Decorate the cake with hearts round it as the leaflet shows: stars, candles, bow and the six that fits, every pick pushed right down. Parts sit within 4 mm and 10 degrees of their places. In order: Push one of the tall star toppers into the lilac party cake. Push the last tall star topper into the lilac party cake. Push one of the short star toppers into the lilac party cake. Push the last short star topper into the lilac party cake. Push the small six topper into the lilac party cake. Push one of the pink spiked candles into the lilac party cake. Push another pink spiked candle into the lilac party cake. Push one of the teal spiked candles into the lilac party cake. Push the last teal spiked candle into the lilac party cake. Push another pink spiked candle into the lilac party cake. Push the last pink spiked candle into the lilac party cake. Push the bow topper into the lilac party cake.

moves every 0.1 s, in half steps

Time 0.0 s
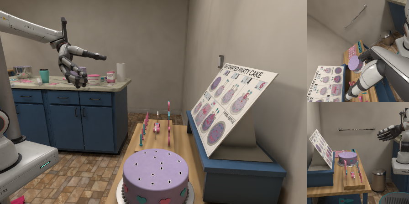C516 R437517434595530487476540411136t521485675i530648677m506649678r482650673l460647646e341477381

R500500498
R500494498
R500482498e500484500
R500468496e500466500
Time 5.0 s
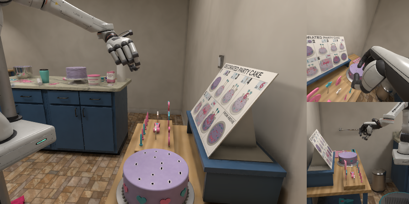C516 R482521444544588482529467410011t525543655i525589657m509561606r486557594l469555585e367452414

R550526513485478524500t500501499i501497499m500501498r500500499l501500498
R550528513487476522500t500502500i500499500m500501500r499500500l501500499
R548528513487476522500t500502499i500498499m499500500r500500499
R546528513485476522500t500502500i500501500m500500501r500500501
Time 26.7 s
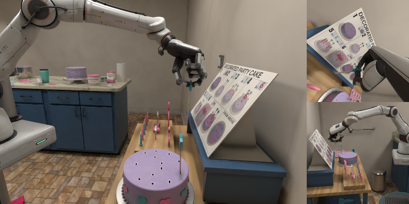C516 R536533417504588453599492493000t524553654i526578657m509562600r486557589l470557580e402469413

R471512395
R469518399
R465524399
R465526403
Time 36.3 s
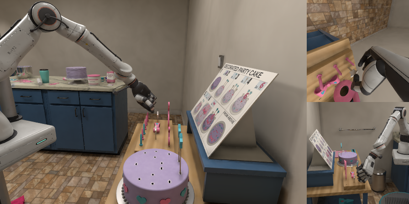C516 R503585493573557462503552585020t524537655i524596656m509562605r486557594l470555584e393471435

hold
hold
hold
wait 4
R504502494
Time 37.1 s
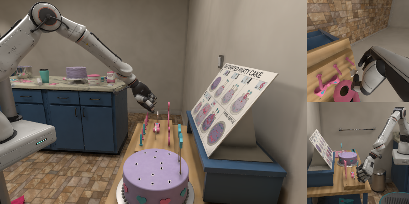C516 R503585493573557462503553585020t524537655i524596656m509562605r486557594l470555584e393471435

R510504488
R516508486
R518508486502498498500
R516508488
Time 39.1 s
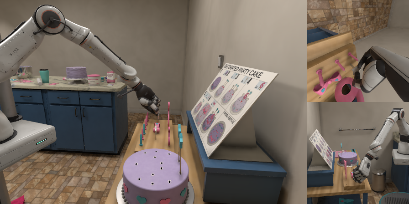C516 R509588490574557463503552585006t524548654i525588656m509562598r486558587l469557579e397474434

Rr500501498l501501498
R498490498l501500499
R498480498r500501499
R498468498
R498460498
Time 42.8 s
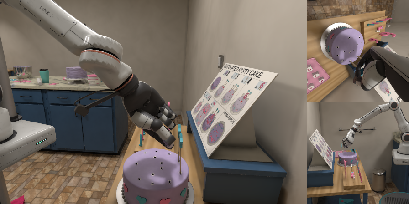C516 R514561353573557463503552585000t524556654i527574657m509562597r486558586l470557578e384457382

R498506496
hold
R498498500
hold
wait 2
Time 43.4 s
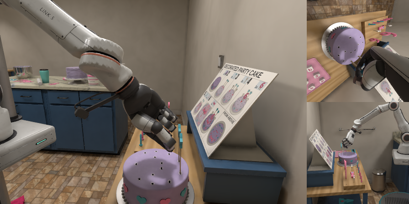C516 R514562352573557462504552585000t524556654i527574657m509562597r486558586l470557578e385457382

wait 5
R494490502
R492482502i501499499
R490472508500500498500t500496500i500505500m500500502r500500502l501499502
R490468518500502494500t500487500i499515500m500500503r500498504l501498504
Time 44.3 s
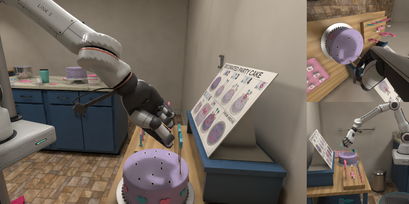C516 R513558353573557462504552585000t524556654i528575657m509562598r486558587l470557578e382456383

R495468542502502490500t499481503i498518500m500500507r500499507l500499506
R500472566504500488500t500485501i498516500m499500506r500499504l500499503
R506476588506500486500t500493500i498508500r500500503l500500502
R509480602506498486500
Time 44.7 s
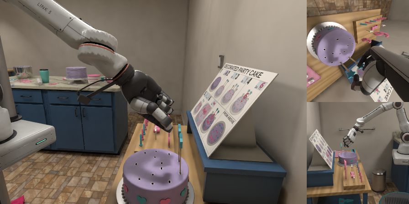C516 R514552367578551463509549587020t524537655i525595657m509562605r486557593l469555584e376453388

R509486608506496486500t500500499m500500501
R507488608506496488500l501500501
R505494610504496490500
R505496608504496492500
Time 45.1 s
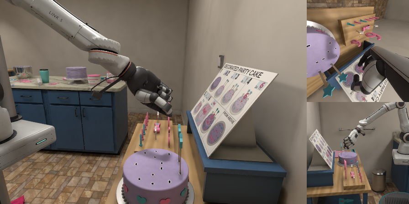C516 R516550391582545465512546588020t524537654i524596657m509562606r486557594l470555585e373452393

R503500608504496494500
R501502608504496494500
R499508610
R495510608502496498500
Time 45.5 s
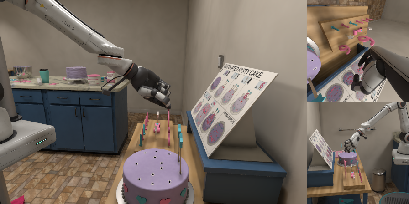C516 R517551415584543467513544589020t524537654i524596657m509562606r486557594l470555585e375452398

R491512610
R487514606
R483518604500496502500
R481522603500496504500
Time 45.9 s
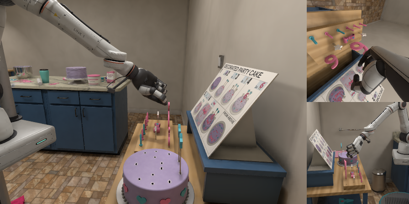C516 R515555439584543468512544589020t524537654i524596657m509562606r486557594l470555585e378454405

R479524597498496504500
R474528595498498506500
R472532593498498508500
R470536595498498510500
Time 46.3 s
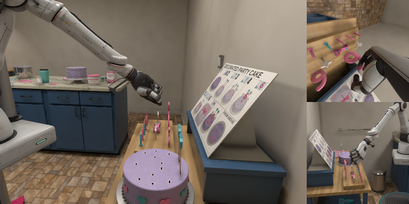C516 R510562460582546467509546588020t524537654i524596657m509562606r486557594l470555585e382457414

R466542595496498512500
R468544589496498510500
R470550585496500510500
R474552579496500512500
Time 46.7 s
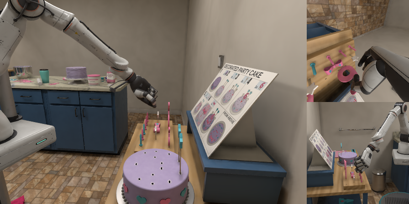C516 R505571478579551466506549587020t524537654i524596657m509562606r486557594l470555585e387463425

R482548563498500510500
R493540542498502508500
R503532522500502506500
R508522512
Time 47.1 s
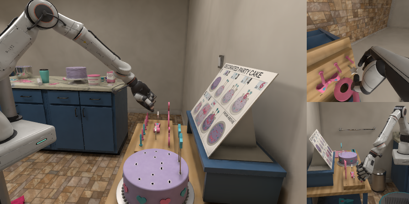C516 R502582491574556463503552585020t524537654i524596657m509562606r486557594l470555585e392470433

R508512502502500500500
R506506498
R504502496
hold
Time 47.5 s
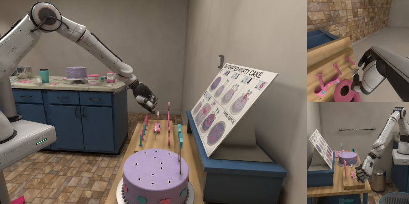C516 R504585492573557463503552585020t524537654i524596657m509562606r486557594l470555585e393471434

hold
hold
hold
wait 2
R508502496
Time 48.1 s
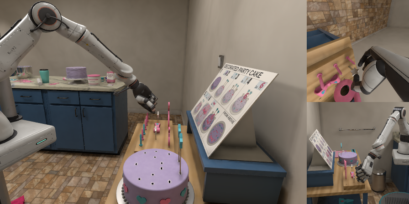C516 R504585492573557463503552586020t524537654i524596657m509562606r486557594l470555585e393471434

R518508494500500502500
R524512491
R524510491t500503500i500497499
R518506492t500505500i500495499
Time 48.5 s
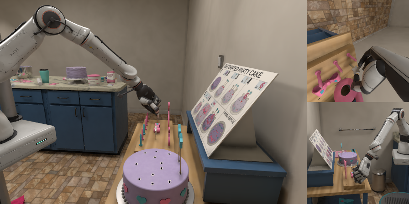C516 R510588490573558463503552585018t524539654i524595656m509562606r486557594l470555585e397474435

R510504494i500495500
Ri500495500
Rt500497500i500495500
Rt500499499i500499499m500500499l500500499
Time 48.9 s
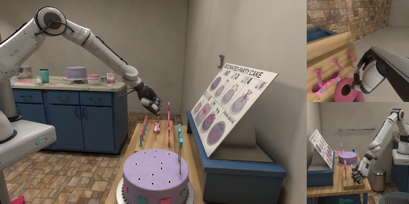C516 R511588490573558463503552586014t524540654i525589657m509561605r486557594l470555585e398475435

Rt501502499i501498499m500500496r500501497l500501497
Ri501498499m500500496r500500496l501500496
Ri500498500m500500496r500500496l501501496
Rt500500501i500496501m500500504r500500503l500500503
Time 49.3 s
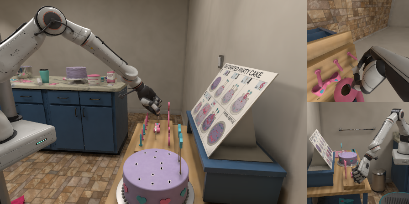C516 R511588490573557463503552586012t524541654i525588656m509561601r486557590l470556580e398475435

Rt500501500i499500500m500500504
Rt500502500i500499499m500501501r500501500l500500501
Ri500500499m500500496r500500496l501500496
Rt501504500i501498500m500500496r500500496
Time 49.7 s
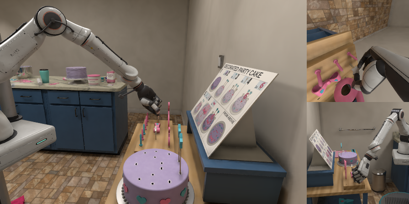C516 R510588490573557463503552585011t524542654i525588656m509562601r486557590l470556581e398475435

Ri500498500m500500496r500501496l500501497
Rm500501497l500501498
Rt501503499
Rm500500498r499500499
Rl500500499
R498492500
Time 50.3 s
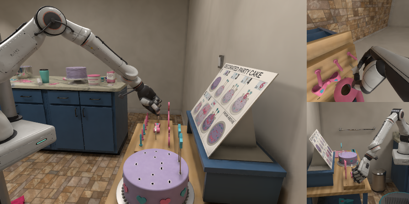C516 R510588490573557463503552585011t524542655i525587657m509562597r486558587l469557579e398475435

R498482500
R500470498i501497499
R498464498
R498462498t500502499
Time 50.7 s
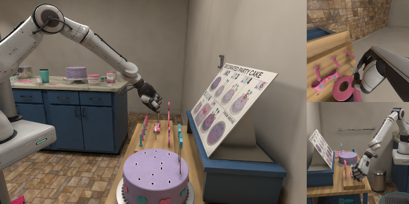C516 R511583490573557463503552586009t524544655i525586656m509562597r486558586l469557578e396473433

R498458496i500498499
R498456482500498496500
R495454462500498492500
R492456436500498488500
